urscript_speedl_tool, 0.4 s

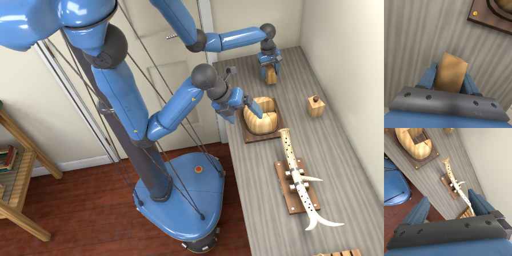R 40 797 673, 48 88 2, 84 -46 -29, 94. L 201 1078 1157, 7 99 -13, -98 4 -19, 52. Base. Camera 1130, -13 77 62, 99 17 0

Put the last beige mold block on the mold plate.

speedl(in_tool([0.000, 0.000, 0.000, 0.00, 0.00, 0.00]), a=5) # right
rq_move(0) # right
speedl(in_tool([0.174, 0.033, -0.122, 0.87, -0.02, 0.04]), a=5) # left
rq_move(131) # left
set_base([0.000, 0.000, 0.000])
